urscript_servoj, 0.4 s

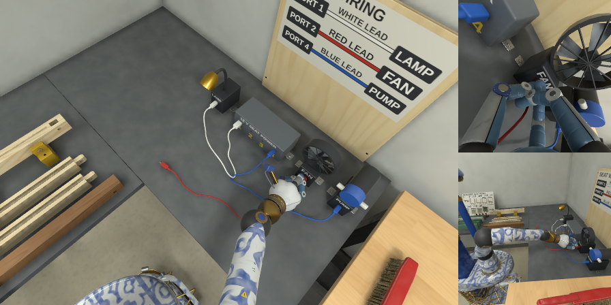R joints 54 38 69 103 -119 24 152, 727 -31 56, 90 1 -43, 22 -87 44, 9, tips 0 -1 139, -19 -13 118, 14 1 131. Torso joints 291. Base. Camera 339 -66 826, 34 29 -90, 71 -70 4
servoj([0.9397, 0.6709, 1.1999, 1.8002, -2.0770, 0.4276, 2.6552])
rq_move(238)
set_thumb([0.000, -0.001, 0.139])
set_index([-0.019, -0.013, 0.118])
set_middle([0.014, 0.001, 0.131])
set_torso([0.291])
set_base([0.000, 0.000, 0.0000])

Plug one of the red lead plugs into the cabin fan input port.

servoj([0.9457, 0.6709, 1.1995, 1.8037, -2.0797, 0.4295, 2.6569])
rq_move(244)
set_thumb([0.000, -0.015, 0.148])
set_index([0.007, 0.004, 0.145])
set_middle([-0.008, 0.008, 0.147])
set_base([0.000, 0.000, -0.0016])
